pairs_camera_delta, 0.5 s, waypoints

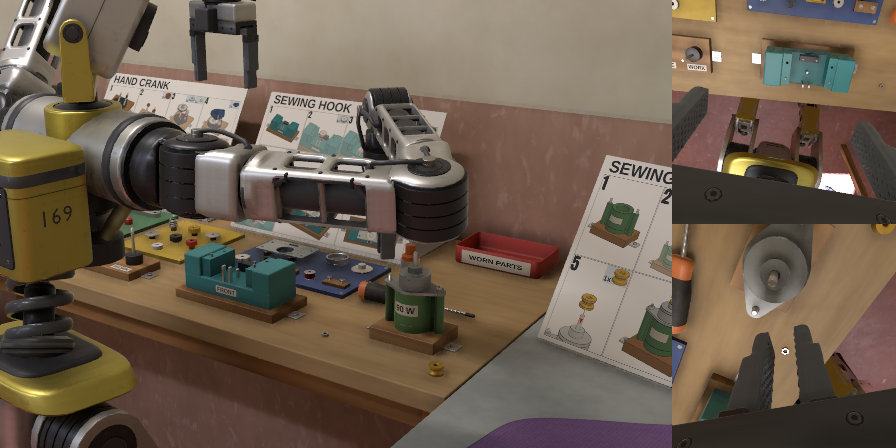R 74 35 1382, 1 95 32, 12 31 -94, 17. L -182 -241 1525, 0 95 31, 75 20 -63, 110. Base. Camera 608, 0 -95 -31

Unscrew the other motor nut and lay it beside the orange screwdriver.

R: position x=+74 y=+6 z=-19 rotation rx=-0.1 ry=+56.3 rz=+18.7 | L: position x=+0 y=+0 z=+0 | base forward=+0 left=+0 turn_left=+0.0
